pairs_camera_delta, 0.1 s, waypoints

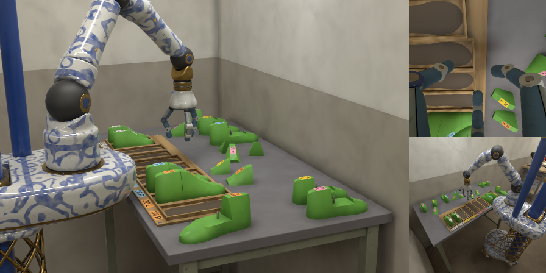R -68 -6 1886, 2 96 27, 98 3 -18, 59, tips 0 -49 147, 27 16 146, -28 16 146. Base. Camera 1456, -2 -96 -27

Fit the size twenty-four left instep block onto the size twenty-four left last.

position x=+19 y=+4 z=-16 rotation rx=-0.3 ry=+10.6 rz=+2.9 grip=+1 thumb thumb_x=+0 thumb_y=-1 thumb_z=+0 index index_x=+0 index_y=+1 index_z=+0 middle middle_x=+0 middle_y=+1 middle_z=+0 | base forward=+0 left=-1 turn_left=+0.0
